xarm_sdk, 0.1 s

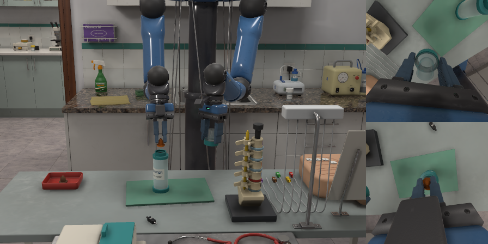R 559 -123 199, 38 8 -92, 20 -98 -1, 17. L 532 51 200, 7 -3 -100, -69 -72 -3, 51. Base. Camera 1847 41 634, -96 -7 -28, -7 100 1
right.set_servo_cartesian([559.0, -123.3, 198.9, -179.6, -22.7, 11.2])
right.set_gripper_position(150)
left.set_servo_cartesian([531.7, 50.8, 200.1, -178.3, -4.2, -43.7])
left.set_gripper_position(460)
base.move(0.0, 0.0, 0.0)

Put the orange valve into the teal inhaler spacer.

right.set_servo_cartesian([559.6, -124.0, 189.3, -179.7, -22.6, 10.9])
right.set_gripper_position(128)
left.set_servo_cartesian([531.3, 50.9, 200.4, -178.2, -4.1, -43.7])
left.set_gripper_position(371)
base.move(0.0, -0.1, 0.0)
